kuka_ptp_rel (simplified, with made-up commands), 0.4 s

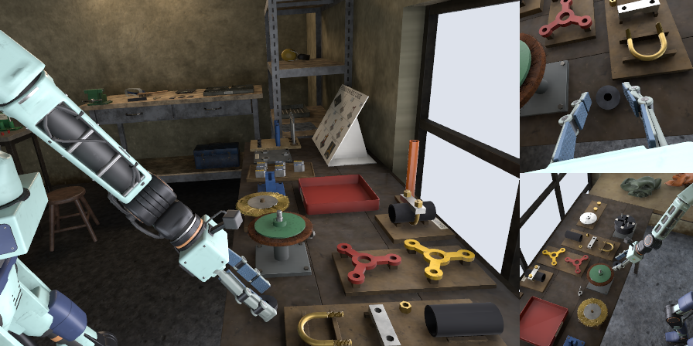R joints 76 58 42 124 22 -25 114, 486 -280 26, 58 -16 -80, -27 -96 0, 66. Torso joints 388. Base. Camera 304 -790 471, 34 88 -34, 92 -38 -7

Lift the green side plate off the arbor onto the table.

PTP_REL {A1 0.68, A2 -7.43, A3 1.37, A4 1.61, A5 3.21, A6 5.58, A7 -0.24}
GRIP(52.3)
